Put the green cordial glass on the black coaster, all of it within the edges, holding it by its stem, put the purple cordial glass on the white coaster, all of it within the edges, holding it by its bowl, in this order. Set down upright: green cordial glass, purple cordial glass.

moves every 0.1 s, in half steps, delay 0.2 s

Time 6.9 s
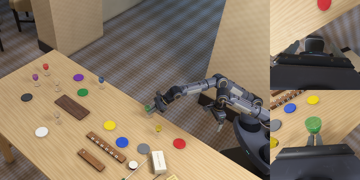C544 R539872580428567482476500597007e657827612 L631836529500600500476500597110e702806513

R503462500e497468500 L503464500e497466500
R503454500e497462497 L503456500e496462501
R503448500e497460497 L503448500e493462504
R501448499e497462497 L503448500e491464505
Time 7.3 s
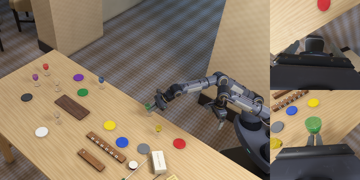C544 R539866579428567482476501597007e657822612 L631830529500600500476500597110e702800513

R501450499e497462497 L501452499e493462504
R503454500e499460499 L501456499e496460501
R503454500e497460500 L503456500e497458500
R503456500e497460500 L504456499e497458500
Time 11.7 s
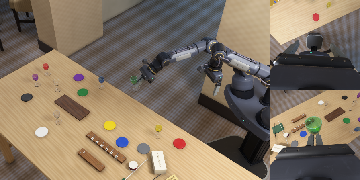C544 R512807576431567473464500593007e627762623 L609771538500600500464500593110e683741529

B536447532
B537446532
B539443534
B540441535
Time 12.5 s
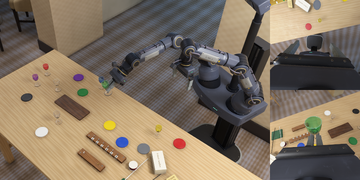C544 R470807563437567460446501584007e574762632 L572770545500600500446500584110e648741551

B543437538
B542438537
B542438537
B542439537
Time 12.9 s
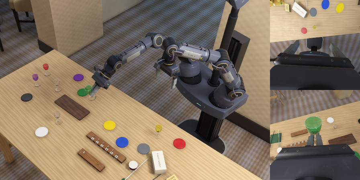C544 R447807553442567453437500578007e544762633 L551771546500600500437500578110e626741560

B541441536
B540440536
B537444533
B537445533
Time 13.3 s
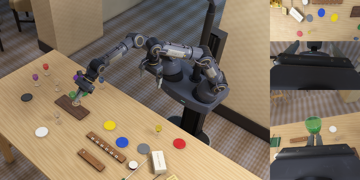C544 R426807540448567447429501570007e514762630 L531771545500600500429500570110e603741567

B536447531
B534450529
B531453528
B530456527
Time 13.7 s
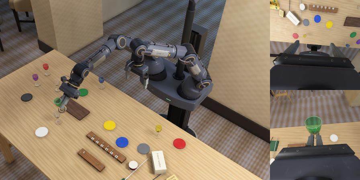C544 R409807527453567442423501563007e487762625 L512771542500600500423500563110e582741571

B527459524
B525462522
B522467520
B519471518
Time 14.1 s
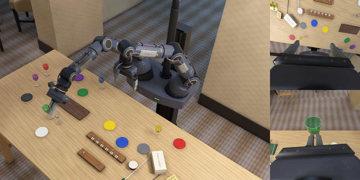C544 R397807515458567439418500557007e466762619 L499771538500600500418500557110e565741573

B517474515
B515477513
B512482511
B508487508
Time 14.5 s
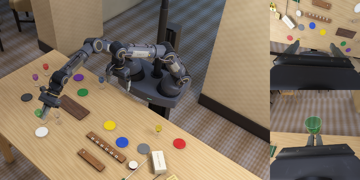C544 R389806507461567437415500553007e452762614 L490770535500600500415500553110e554740573

B506491505
B503495503
hold
hold
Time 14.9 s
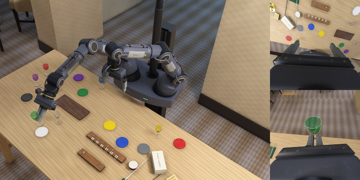C544 R386807504462567436414500551007e445762611 L486770534500600500414500551110e548740573

hold
hold
R500500506
R491510525499504501500
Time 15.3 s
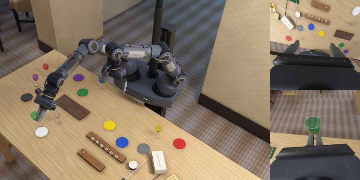C544 R386807503462567436414500551007e445762611 L486770534500600500414500551110e548741573

R478522549499510501500
R466532571499516501500
R457540585497522503500
R453544590497524503500
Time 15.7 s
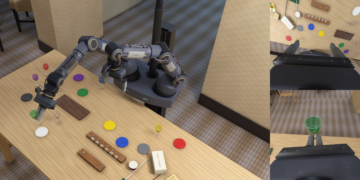C544 R382810510459566437417500555007e445759614 L486771534500600500414500551110e547741573

R452546594497526503500
R452544594497526503500
R453544595496526504500
R451546597496528504500
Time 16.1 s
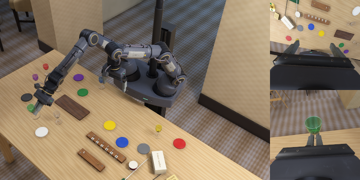C544 R372820530447564444428500569007e446753620 L486771534500600500414500551110e547741573

R453544595499526504500
R453546595499526504500
R454544594499526504500
R453544595499528504500
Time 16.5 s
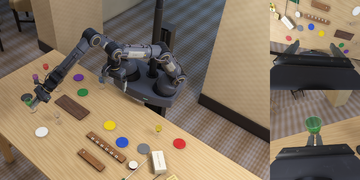C544 R361831550435561454443500582007e450751618 L486771534500600500414500551110e547741573

R453546598499528504500
R453546595497526506500
R453546598498526507500
R454544597500526506500
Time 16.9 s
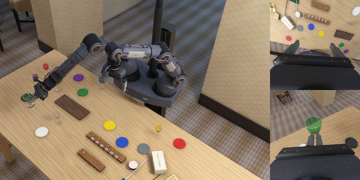C544 R350841570425558467460501592007e452756611 L486771534500600500414500551110e547741573

R454544597500526506500
R454546597500526506500
R454548600500528506500
R456546595499528504500
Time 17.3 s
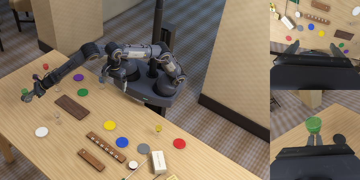C544 R340851591418555482478500598007e448766605 L486771534500600500414500551110e547741573

R457546594500526506500
R459548593500526506500
R463550583500522506500
R475546560500514503500
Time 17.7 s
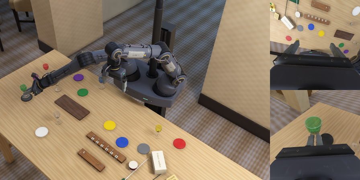C544 R329862612414552498498500600007e441780602 L486771534500600500414500551110e547741573

R484540541
R494522520e492534500
R501508507e499520496
Re501508496
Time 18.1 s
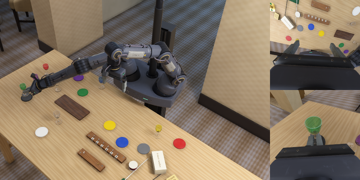C544 R324872623414550506507500600007e435793602 L486771534500600500414500551110e547741573

hold
hold
R503510500
R503522500500502503500
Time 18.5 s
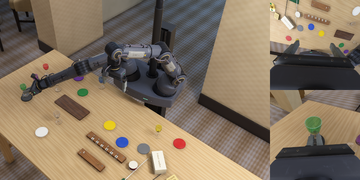C544 R324872623414550506506500600007e435796602 L486771534500600500414500551110e548741573

R501524501
R503516500
R504510501500500500500
R503508500
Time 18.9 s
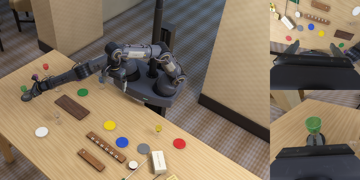C544 R324877623413549506507500600007e435801600 L486771534500600500414500551110e547741573

hold
hold
R503500500500500500523
hold
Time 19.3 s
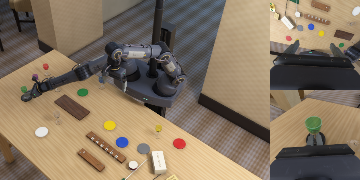C544 R324878623413549506507500600007e435803600 L486771534500600500414500551110e547741573

hold
hold
hold
hold
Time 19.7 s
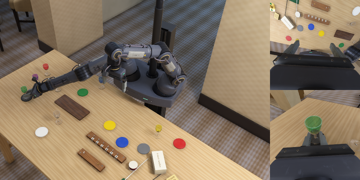C544 R324879623413549507507500600030e435804600 L486771534500600500414500551110e547741573

R504496501500500500520
R520488500
R537478498
R554466495
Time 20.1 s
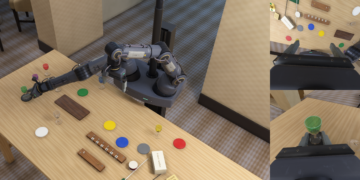C544 R324878623413550507507500600050e435803600 L486771534500600500414500551110e547741573

R565456496
R569438497
R562426498
R545422498
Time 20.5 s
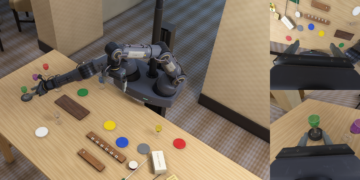C544 R336871622413549506507500600050e443795595 L486771534500600500414500551110e547741573

R527430499
R511456500
hold
hold
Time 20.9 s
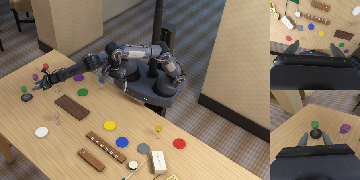C544 R344856622413549506507500600050e451779594 L486771534500600500414500551110e547741573

hold
R502490520497508491507
R504482538497518483514
R503476550496524479500
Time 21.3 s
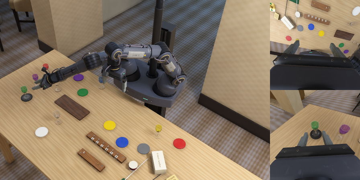C544 R344856622414550507508500600050e452777595 L486771534500600500414500551110e547741573

R503476552495526474521
R500478555493526473500
R500478558492528474515
R502480557492528477500
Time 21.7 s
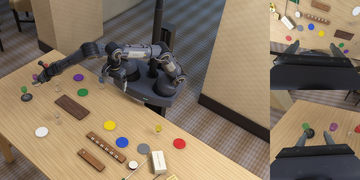C544 R344851633426564519526500597067e448765605 L486771534500600500414500551110e547741573

R502482557491528476500
R500488555488526476500
R496496554488526479500
R495510544490522481500
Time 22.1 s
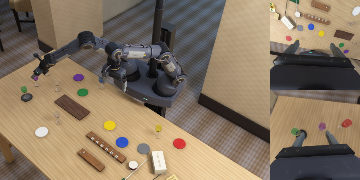C544 R344848645444578528545500589075e442757620 L486771534500600500414500551110e547741573

R494522531490518484500
R497516514493510493500
R500504506
R504498499500500500500
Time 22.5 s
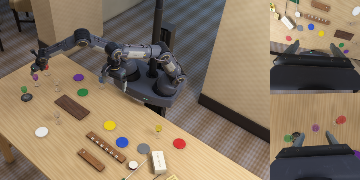C544 R342851653459587529558500581075e434759629 L486771534500600500414500551110e547741573

hold
hold
R497520506
R490544510501500501490
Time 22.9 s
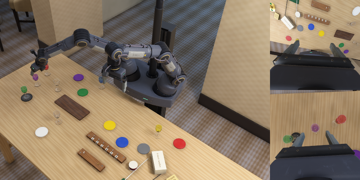C544 R342851653460587529559500581075e433760629 L486771534500600500414500551110e547741573

R483562517
R478562518500500500480
R478560521
R478550518499500501477
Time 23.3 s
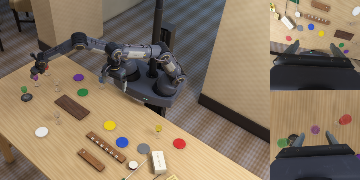C544 R339861656460586530559500581075e429765629 L486771534500600500414500551110e547741573

R483540514
R488526511
R496512507
R500502503
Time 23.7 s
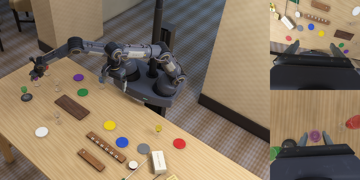C544 R335872659460587529559500581052e423775631 L486771534500600500414500551110e547741573

hold
hold
hold
hold
R503496500500500500497
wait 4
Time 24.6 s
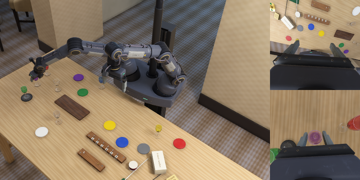C544 R334873659460587529559500581052e422777632 L486771534500600500414500551110e547741573

R503498503500500500497
hold
R503498500501500501497
hold
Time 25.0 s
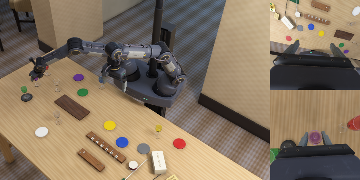C544 R334873659460587529559500581046e421777632 L486771534500600500414500551110e547741573

R503498500500500500497
hold
R503498503500500500497
hold
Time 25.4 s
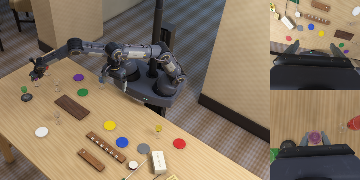C544 R334873659459586530559500581041e422777631 L486771534500600500414500551110e547741573

hold
R503488500
R503472500
R503456500
R503448500
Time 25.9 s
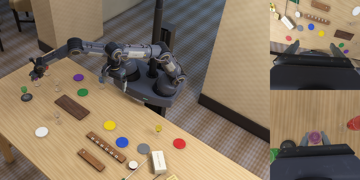C544 R334873660459586530559500581041e422777632 L486771534500600500414500551110e547741573

R503458500
R503476500
hold
hold
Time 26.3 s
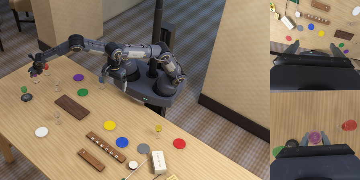C544 R334864659459586530559500581041e424771632 L486770534500600500414500551110e547741573

R513496476500496500500
R528496448500492500500
R541494424499484501500
R548494412500478500500
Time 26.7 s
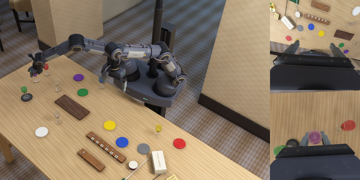C544 R335863658459587529558500581041e425770632 L486771534500600500414500551110e547741573

R551496406500476500500
R551496403500476500500
R553494399500476500500
R550494396500476500500
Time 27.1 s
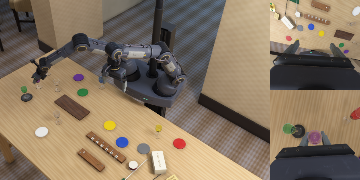C544 R344863640455586523546500589041e433764624 L486771534500600500414500551110e547741573

R544496399500476500500
R540496398500476500500
R536494396500476500500
R533496393499476499500
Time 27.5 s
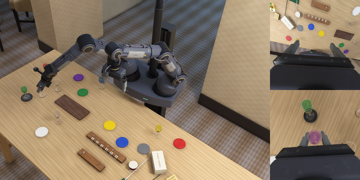C544 R354862617452586514529500596041e442760616 L486771534500600500414500551110e547741573

R528496390499474499500
R523494389499474501500
R518494391500474500500
R515494386500474500500
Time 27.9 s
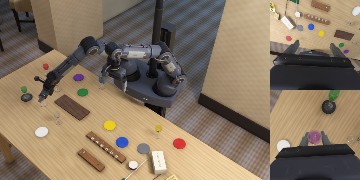C544 R361862594450587505510500599041e448760609 L486771534500600500414500551110e547741573

R511496390500476500500
R511498390499476501500
R509502394499476501500
R510508401499478501500
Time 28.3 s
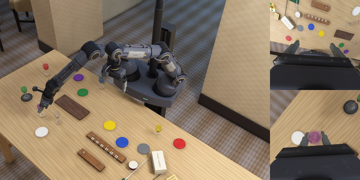C544 R364861570450587496492500600041e450765604 L486771534500600500414500551110e547741573

R507516427499486499500
R505520451
R505514476499498501500
R504504493499498501500
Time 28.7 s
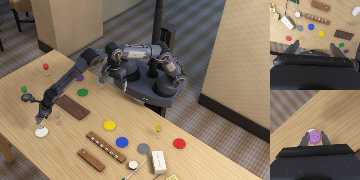C544 R365863549451587489477500597041e448774599 L486771534500600500414500551110e548741573

hold
hold
R500510503
R500522503
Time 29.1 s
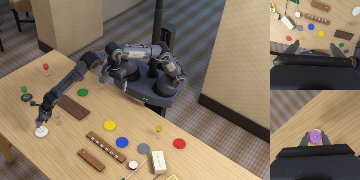C544 R365865546452587487476501597041e448777597 L486770534500600500414500551110e548741573

R503526503
R503518503501500501500
R503512503
R503508500
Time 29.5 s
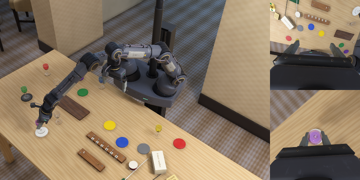C544 R365870546452587487476501597041e447780597 L486771534500600500414500551110e548741573

hold
R501500501
hold
hold
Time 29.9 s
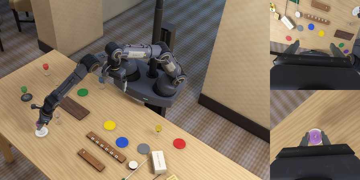C544 R365872546451586488476500597041e447781596 L486770534500600500414500551110e548741573

R501500501500500500521
hold
hold
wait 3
R508486503500500500513
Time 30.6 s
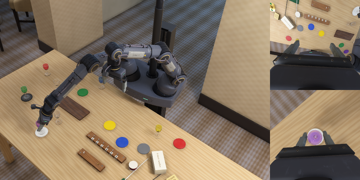C544 R365872546451586488476500597062e447781596 L486771534500600500414500551110e547741573

R518470505
R528450506
R538434511
R541418511
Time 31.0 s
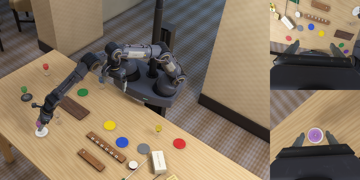C544 R367868547451587488476500597075e449779596 L486771534500600500414500551110e547741573

R538406511
R530404508
R520416506
R510438504
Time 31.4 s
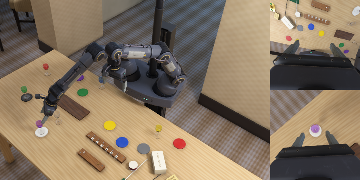C544 R375850549451586488476500597075e456764600 L486771534500600500414500551110e547741573

R504470504
R503492500
hold
hold
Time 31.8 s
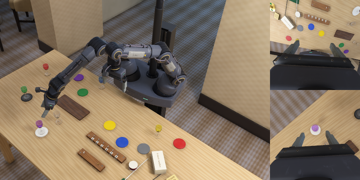C544 R377840550451587488476500597075e459757604 L486771534500600500414500551110e547741573

hold
hold
hold
hold
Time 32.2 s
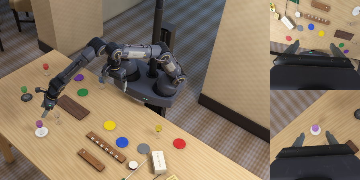C544 R377840549451587488476500597075e459757604 L486771534500600500414500551110e547741573

hold
hold
hold
hold
